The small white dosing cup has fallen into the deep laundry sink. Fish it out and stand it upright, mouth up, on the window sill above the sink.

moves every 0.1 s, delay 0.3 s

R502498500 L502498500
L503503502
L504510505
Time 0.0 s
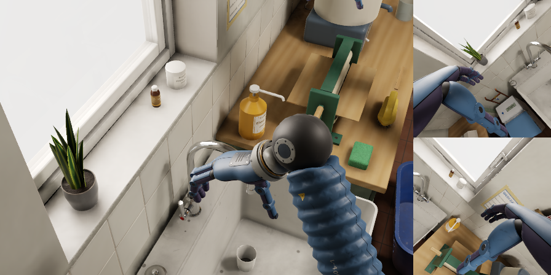C546 R587668547500600500409500542116t515473639i523611642m506611642r489611637e704690560 L514679386500600500591500458116t515527639i523389642m506389642r490388637e585704295

L505520509
R501499500 L507528512
L509537515e495516492
L510544517e495518490
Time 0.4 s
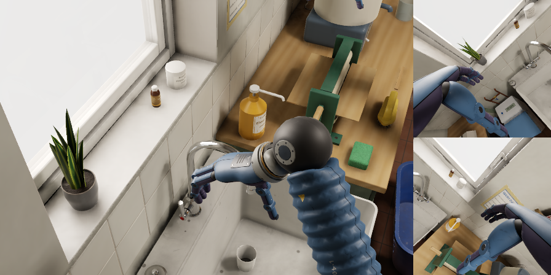C546 R587668547500600500409500543116t515473639i523611642m506611642r489611637e704690560 L515682387500600500591500458116t515527639i523389642m506389642r490388637e584705294

L511548519e493520492
L511549519e493520493
L510550519e493520495
L510550518e493520496
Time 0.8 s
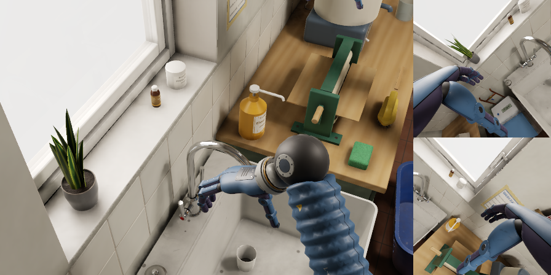C546 R587668547500600500409500542116t515473639i523611642m506611642r489611637e704690560 L518699394500600500591500458116t515527639i523389642m506389642r490388637e583711290

L510550518e493519497
L510549518e493517499
L510549518e493517500
L509550517e492517502
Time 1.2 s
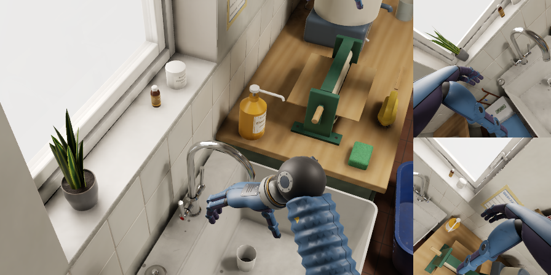C546 R587669547500600500409500542116t515473639i523611642m506611642r489611637e704690560 L521721402500600500591500458116t515527639i523389642m506389642r490388637e580719286

L509550518e492516503
L509550519
L510550519
L510549519
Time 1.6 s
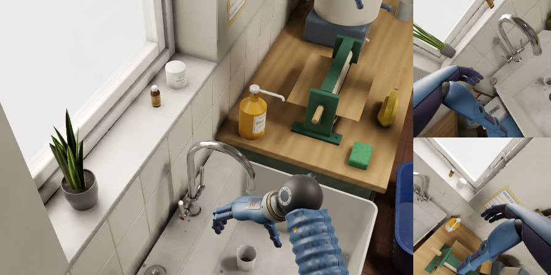C546 R587668547500600500409500542116t515473639i523611642m506611642r489611637e704690560 L525743410500600500591500458116t515527639i523389642m506389642r490388637e578726285

L510549519e490515510
L510549520500501501500e490513512
L511548522499503502500e489513514
L511548523498504503500e487514520
